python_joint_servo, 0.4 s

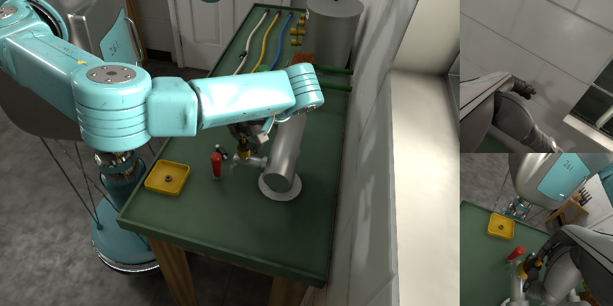R joints 102 45 -107 76 132 -89 -108, 460 -261 201, 0 -1 -100, -69 73 -1, 7, tips 17 31 106, 18 62 107, 6 44 66. L joints 77 7 -29 123 30 -102 108, 486 -3 550, 36 -86 -35, -92 -38 -1, 96, tips 15 12 123, 21 -106 124, 4 -106 125. Torso joints 336. Base. Camera 453 -746 704, -4 68 -74, 100 4 -2
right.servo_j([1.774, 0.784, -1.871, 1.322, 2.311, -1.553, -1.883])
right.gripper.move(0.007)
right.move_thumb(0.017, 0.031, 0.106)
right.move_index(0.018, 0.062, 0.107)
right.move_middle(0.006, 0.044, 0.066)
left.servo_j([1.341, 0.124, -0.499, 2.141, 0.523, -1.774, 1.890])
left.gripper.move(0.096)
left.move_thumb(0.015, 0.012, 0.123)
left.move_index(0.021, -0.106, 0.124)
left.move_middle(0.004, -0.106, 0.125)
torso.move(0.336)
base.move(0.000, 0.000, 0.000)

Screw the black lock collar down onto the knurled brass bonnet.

right.servo_j([1.884, 1.100, -1.978, 1.729, 2.174, -0.929, -1.007])
right.gripper.move(0.000)
right.move_thumb(0.018, 0.038, 0.103)
right.move_index(0.018, 0.058, 0.105)
right.move_middle(0.006, 0.044, 0.063)
left.servo_j([1.337, 0.125, -0.500, 2.142, 0.521, -1.772, 1.890])
torso.move(0.337)
